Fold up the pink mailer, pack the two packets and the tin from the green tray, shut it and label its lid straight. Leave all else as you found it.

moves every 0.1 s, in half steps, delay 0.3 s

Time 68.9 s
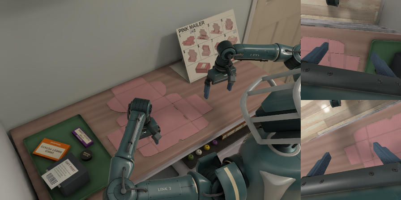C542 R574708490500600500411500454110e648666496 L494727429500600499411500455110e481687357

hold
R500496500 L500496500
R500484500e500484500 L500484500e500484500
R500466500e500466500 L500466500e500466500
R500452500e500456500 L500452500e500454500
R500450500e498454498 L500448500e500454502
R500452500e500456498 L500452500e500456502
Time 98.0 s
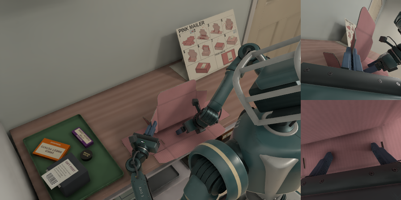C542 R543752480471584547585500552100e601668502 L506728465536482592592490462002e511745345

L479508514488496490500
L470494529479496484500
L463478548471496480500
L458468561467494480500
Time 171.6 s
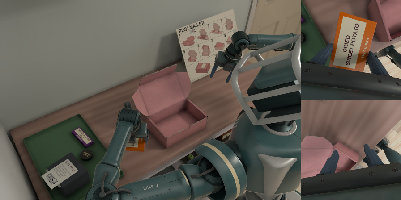C542 R579707514477597509595525480065e666659506 L487726438502594534600500492089e473676345

L577500577500546500500e495484613
L575502581500548500500e503486614
L574502583502548500500
L573502580502546500500
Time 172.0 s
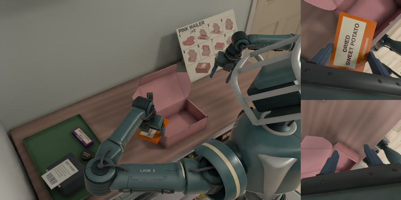C542 R579707514477597509595524480065e666659506 L505726452515594531591500458089e469672363

L571504578500544498500
L559518566500538498500
L544534551502530500500
L523554529502516500500
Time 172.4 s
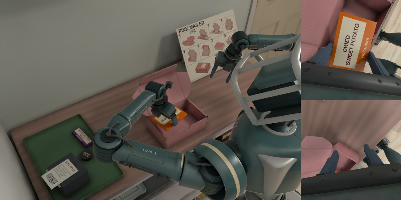C542 R579707514477597509595524480065e666659506 L520727470524594524570500429089e471671388

L510570512
L501576504
L500576502e503528507
L498558500
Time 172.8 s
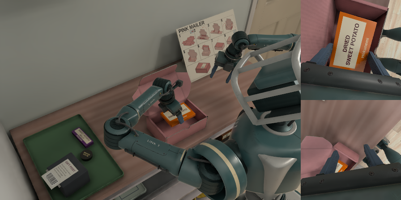C542 R579707514477597509595524480065e666659506 L528736480529594519556499417089e476675404

L498540500
L500528500
L500522500
L500514500
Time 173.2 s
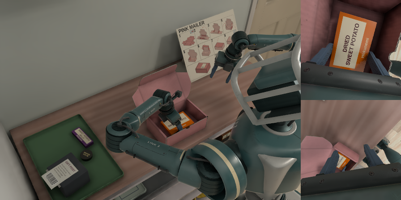C542 R579707514477597509595525480065e666659506 L528751480529594519556499417089e477682406

hold
hold
L500500500500500500500
hold
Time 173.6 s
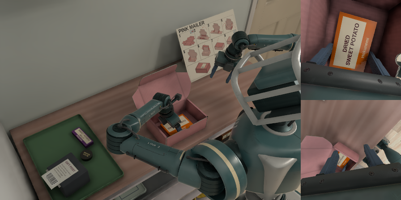C542 R579707514477597509595525480065e666659506 L528754480529594519556499417089e477684406

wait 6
L500500500500500500497
hold
L500500500500500500510
hold
hold
hold
L500498500
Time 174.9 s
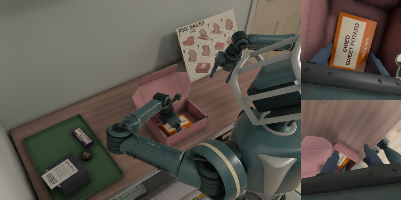C542 R579707514477597509595525480065e666659506 L528754480529594519556499417091e477684406

L500486500
L500468498
L498438498
L498414498
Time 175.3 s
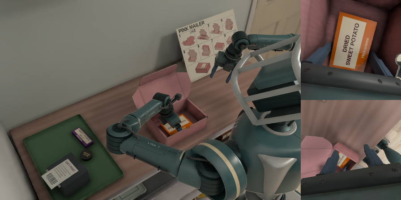C542 R579707514477597509595524480065e666659506 L528754480529594519556499417098e477684406

L493408495500498502500
L480420486498494502495
L454444471496478499500
L428472458496460499494
